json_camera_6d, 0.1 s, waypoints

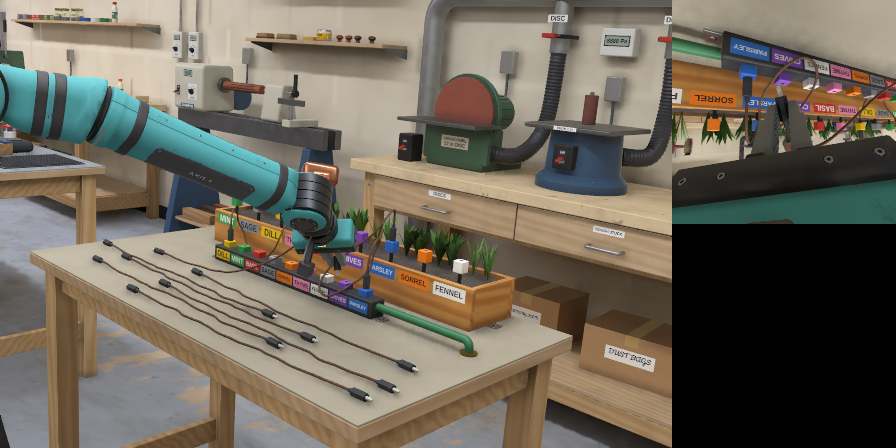R 1 69 1486, 23 47 85, -97 5 23, 13. Camera 505, 6 -97 -22
{"arm": {"position": [0.001, 0.069, 1.486], "rotation": [-0.067, 0.879, -0.472, -0.971, 0.050, 0.232], "gripper": 0.013}}

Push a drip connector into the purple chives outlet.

{"arm": {"position": [0.007, 0.069, 1.505], "rotation": [-0.182, 0.954, -0.237, -0.926, -0.085, 0.367], "gripper": 0.000}}
